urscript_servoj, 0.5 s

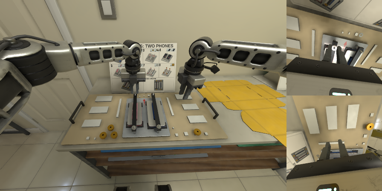R joints 101 45 -98 97 -83 88 -49, 465 -207 929, 0 0 -100, -98 -18 0, 26. L joints 98 10 -101 67 -79 84 -124, 524 31 910, 0 0 -100, 1 -100 0, 16. Torso joints 351. Base. Camera 124 -3 1231, 75 -2 -66, -3 -100 0
servoj([1.7565, 0.7904, -1.7141, 1.6992, -1.4440, 1.5426, -0.8569]) # right
rq_move(194) # right
servoj([1.7104, 0.1784, -1.7608, 1.1655, -1.3787, 1.4746, -2.1671]) # left
rq_move(217) # left
set_torso([0.351])
set_base([0.000, 0.000, 0.0000])

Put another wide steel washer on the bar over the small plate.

servoj([1.6905, 0.1773, -1.7697, 1.1661, -1.3917, 1.4552, -2.1650]) # left
rq_move(224) # left
set_base([0.000, 0.000, -0.0001])
